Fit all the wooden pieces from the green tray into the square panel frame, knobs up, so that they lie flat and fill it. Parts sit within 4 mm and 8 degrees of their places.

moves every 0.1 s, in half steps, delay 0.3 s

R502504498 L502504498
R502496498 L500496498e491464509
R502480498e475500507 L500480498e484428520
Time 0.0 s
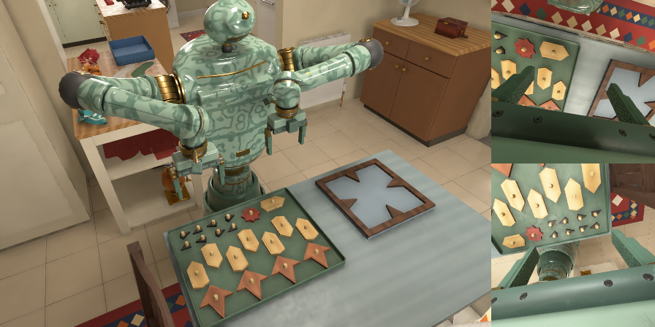C539 R461657412499600499410499457110e395590429 L525663464501600500590499543110e590601492

R500462498e472496505 L500462498e477400527
R500452498e473484507 L500452498e473392531
R502450498e477474511 L500450498500500500500e473396529
R504454496e481474510 L502454496e477408527
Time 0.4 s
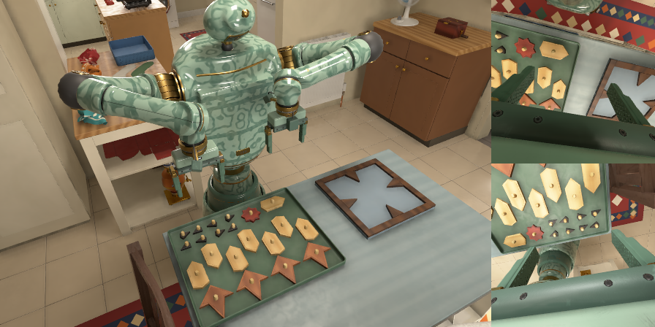C539 R461654412499600499410499457110e394590428 L525660465501600500590500543110e589596494

R503466494e481476510 L501466494e478420522
R503484494e481490506 L502482496e482438516
Re481500506 L502496496e487462511
hold
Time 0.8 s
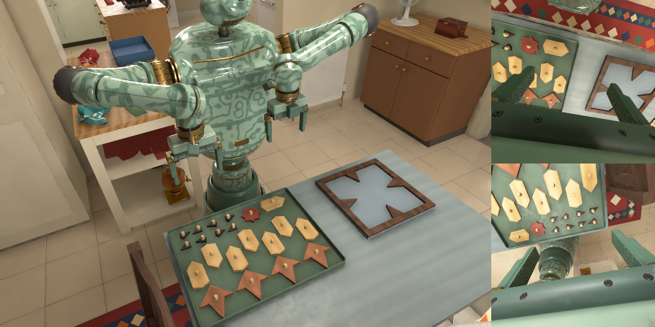C539 R461644412499600499410499457110e393586428 L525649465500600500590500543110e584578498

hold
hold
hold
B500499497
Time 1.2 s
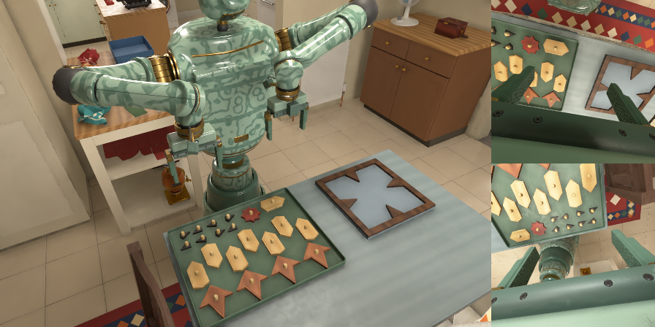C539 R461643412499600499409499458110e393586427 L525648464501600500590499543110e582572499

B501497488
B503495475
L497502494502500500500 B505492462
B506489451
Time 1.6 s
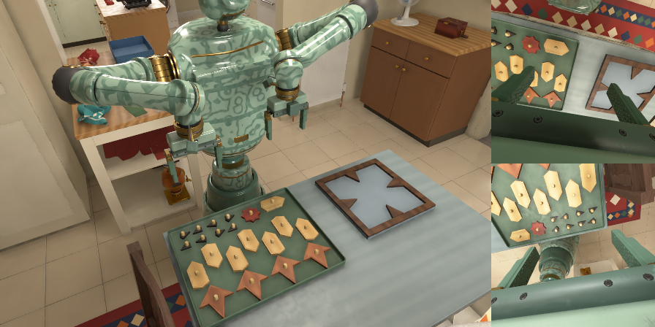C539 R460642412499600499409499458110e393586428 L524648464500600500590500543110e582572499

B506487441
B507485433
R500502498 B508484426
L500502496 B509483422
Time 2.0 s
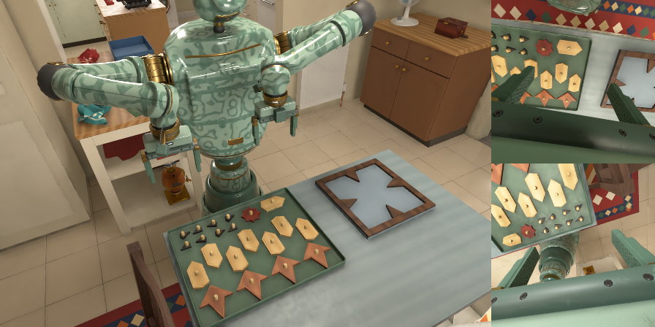C539 R443643410499600499405499469110e380586433 L513648455501600501595499532110e576572485

B509482420
B508482420
B508483421
B508484426
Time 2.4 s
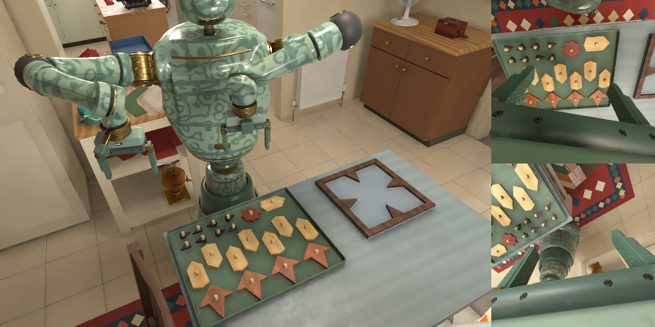C539 R413643414499600499401499490110e357586449 L490648442501600500599499511110e559572459

B508485433
B506487441
B505489451
B504491463
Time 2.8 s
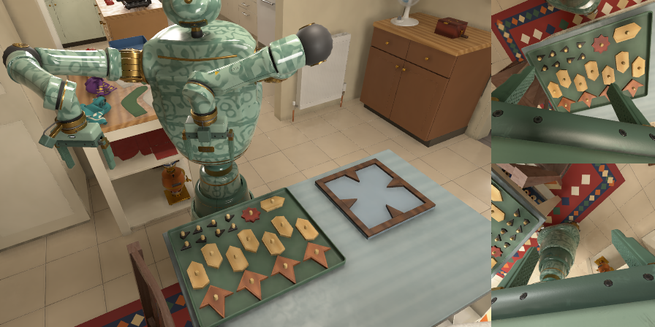C539 R382643424499600499401499512110e335586471 L464648435501600500599499489110e535572436

B503494475
B502498488
hold
hold
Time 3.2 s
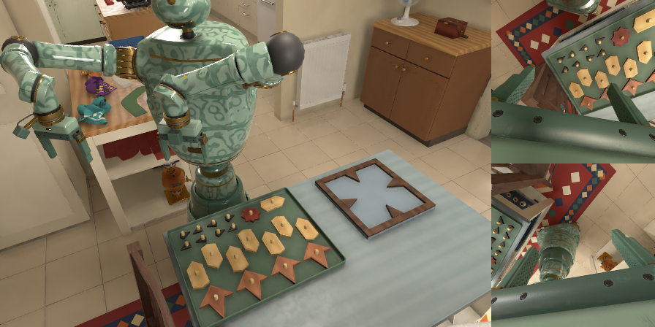C539 R366643433499600500403499525110e324586488 L448648433501600500597499476110e516572424

hold
hold
hold
hold
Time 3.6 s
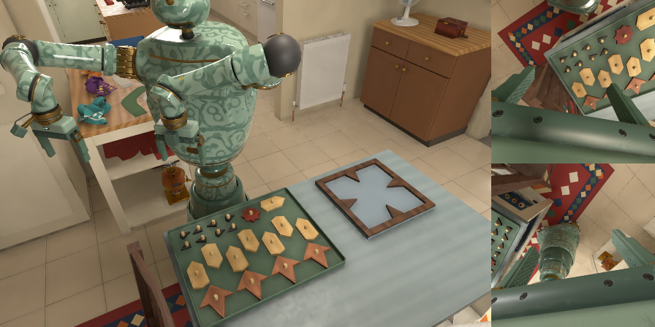C539 R365642434499600500403499526110e323586490 L447648433501600500597499475110e513572422

L502504496
L495502494
L485498490498504502500e498492504
L468494481495508507500e498504496
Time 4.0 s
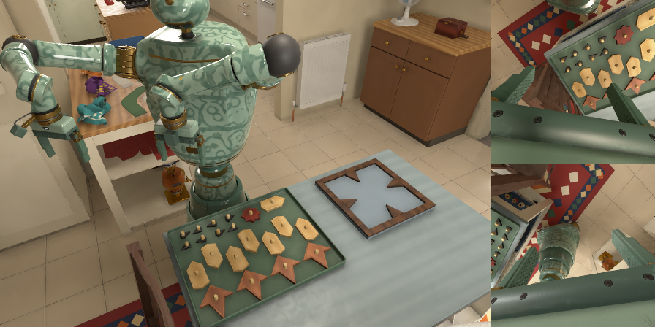C539 R365643434499600500403499526110e323586490 L447648433501600500597499475110e514572422

R500504496 L451488471489512513500e489518491
L433480459486514518500e486528485
L422472446484514522500e484540482
L412464435481512526500e480550480
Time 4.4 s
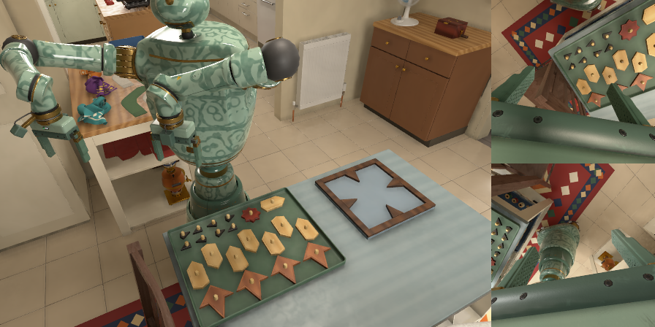C539 R365642434499600500403499526110e323586490 L443647431498600497596501471110e513574421

L411458421479506528500e479564478
L417452404479498530500e482576480
L435452384481488532500e484584484
L461462365485478530500e489596489
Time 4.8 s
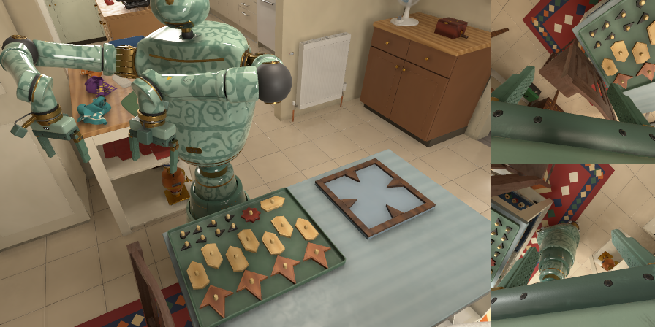C539 R365643434499600500403499526110e323586490 L428640420482597486592512461110e509585416

R500502496 L494482350489468525500e489604495
L529512342494458517500e492606503
L563550344503452508500e497606510
L589586357512448501500e500604518
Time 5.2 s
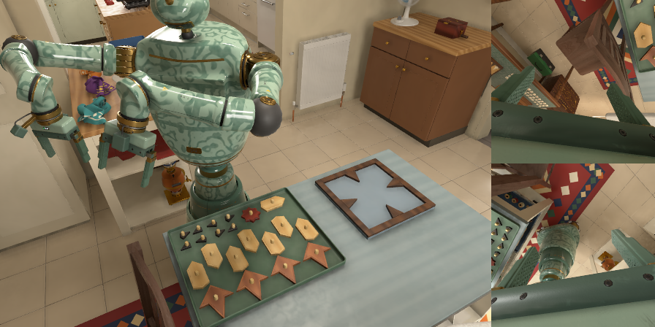C539 R365643434499600500403499526110e323586490 L417631396465590473591526469110e503605412

L608622384521450492500e503600524
L619648414529454485500e505594530
L621660446532458480500e508586533
L616660477532464478500e512580535
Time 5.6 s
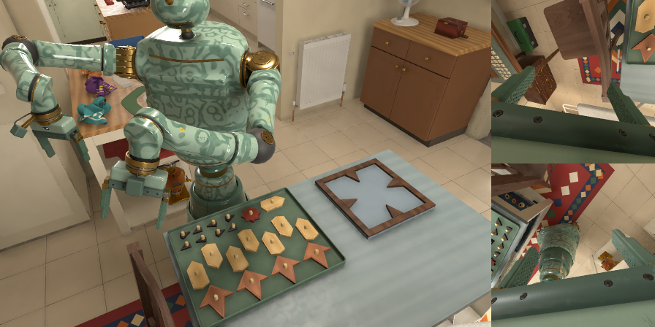C539 R364643434499600500403499526110e323586490 L429640370470590468595531497110e500627415

L603648501532472480500e512572535
L586626513528480483500e512562533
L564596515523486485500e511548529
L539564510515490490500e510536521
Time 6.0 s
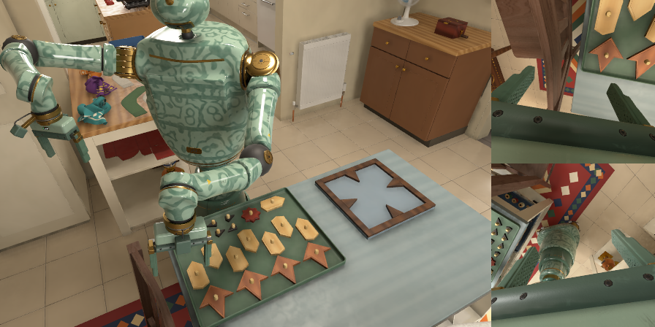C539 R365643434499600500403499526110e323586490 L456674360491599486594514533110e498644421

L516534502508496495500e508526515
Le507520511
hold
hold
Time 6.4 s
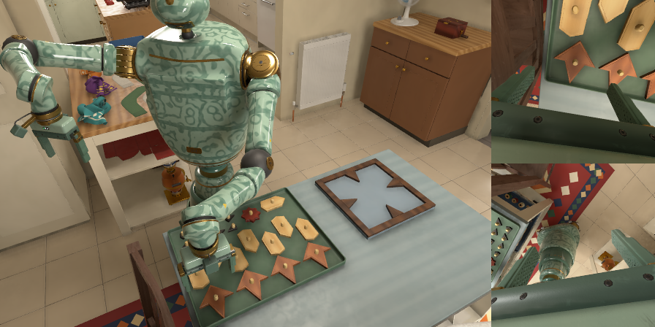C539 R365643434499600500403499526110e323586490 L468690364499600499591502542110e499651425

L497508490
hold
L501510492502500500460
L516518500502500500460
L537528508502500500460
L560540520
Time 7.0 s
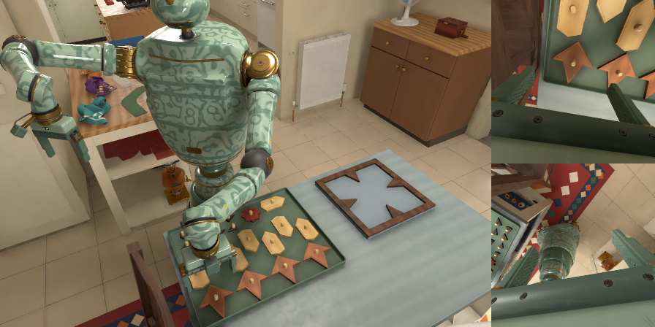C539 R365643434499600500403499526110e323586490 L468691364500600500591501542110e499652425

L575548526
L584556529502500500460
L579556527502500500460
L561554522502500500465
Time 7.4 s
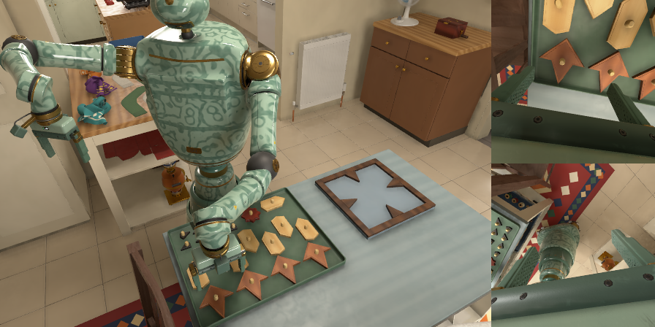C539 R364643434499600500403499526110e323586490 L476695367500600500591500542101e505657429

L538548512
L516532502
L504516496
hold
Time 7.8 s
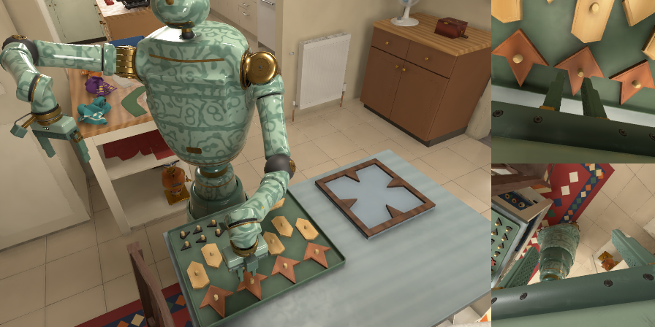C539 R365643434499600500403499526110e323586490 L492705374500600500591500541026e517666437

hold
hold
hold
L497508494
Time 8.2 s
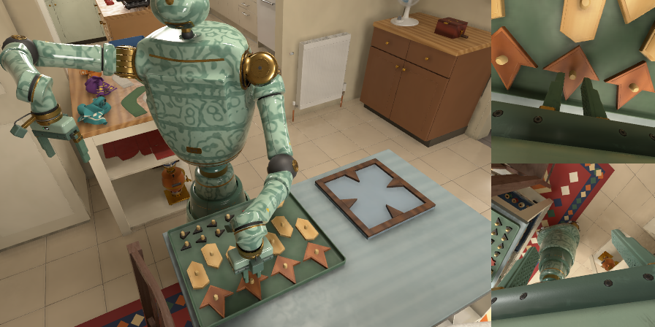C539 R365643434499600500403499526110e323586490 L494708375500600501591500542026e519667438

L497510492
L497510492
L497508492
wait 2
L500520496
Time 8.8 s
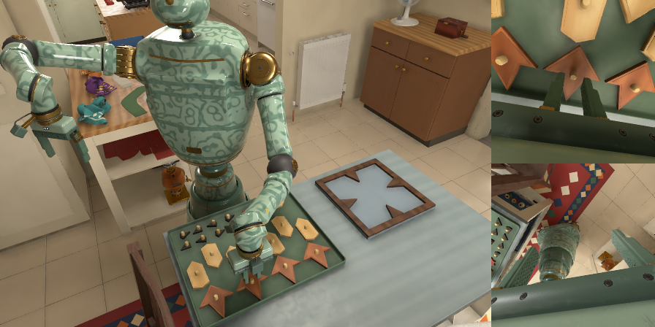C539 R365643434499600500403499526110e323586490 L494709375500600501591500542026e519667438

L500532496
L500534496
L497524494
L498516496
hold
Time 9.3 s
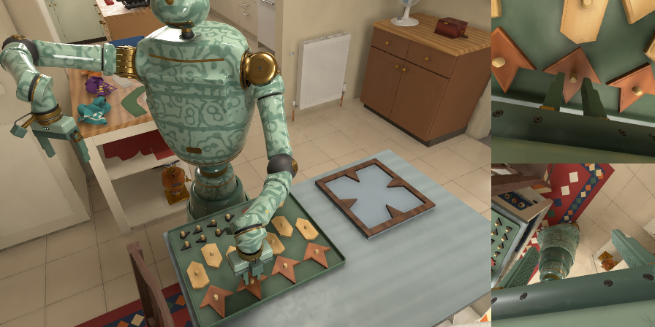C539 R365643434499600500403499526110e323586490 L494711375500600501591500542026e519667439

L499506494
L499506492500500500474
hold
L499506494
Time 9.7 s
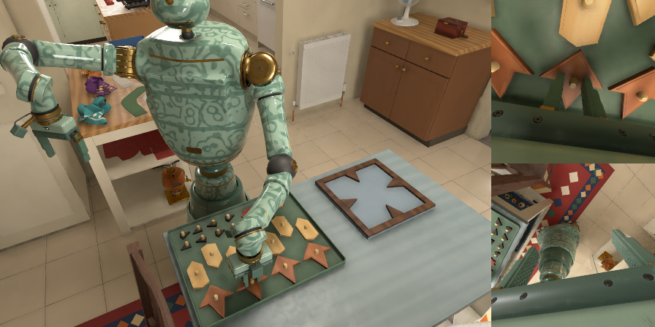C539 R365643434499600500403499526110e323586490 L494714376500600501591500542026e518668439

hold
L499502494
L499484494
L503466494
